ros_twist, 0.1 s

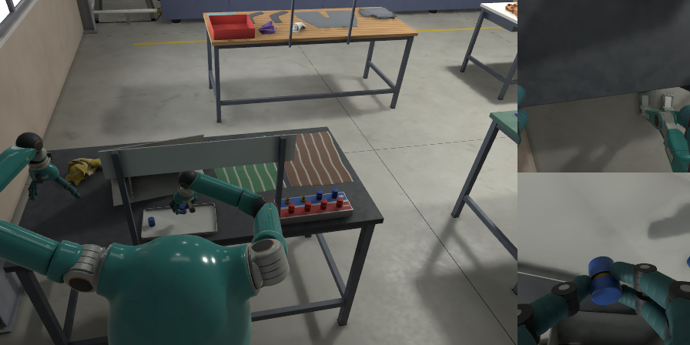R 518 82 73, 33 20 -92, -52 85 0, 15, tips 0 -17 144, 12 14 146, -12 16 147. L 373 485 266, 13 0 -99, 0 -100 0, 126, tips 0 75 145, 12 -74 147, -12 -74 147. Base. Camera -686 -185 1214, 78 -2 -62, -1 -100 3

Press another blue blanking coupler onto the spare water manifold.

right_twist: {linear: {x: -0.096, y: -0.165, z: -0.006}, angular: {x: -0.04, y: 0.07, z: -0.21}}
right_gripper: {position: 0.000}
right_thumb: {thumb_x: 0.000, thumb_y: 0.020, thumb_z: -0.020}
right_index: {index_x: 0.000, index_y: -0.012, index_z: -0.010}
right_middle: {middle_x: 0.000, middle_y: -0.011, middle_z: -0.010}
left_twist: {linear: {x: 0.000, y: 0.000, z: 0.000}, angular: {x: 0.00, y: 0.00, z: 0.00}}
left_gripper: {position: 0.126}
left_thumb: {thumb_x: 0.000, thumb_y: 0.000, thumb_z: 0.000}
left_index: {index_x: 0.000, index_y: 0.000, index_z: 0.000}
left_middle: {middle_x: 0.000, middle_y: 0.000, middle_z: 0.000}
cmd_vel: {linear: {x: 0.000, y: 0.000}, angular: {z: 0.00}}
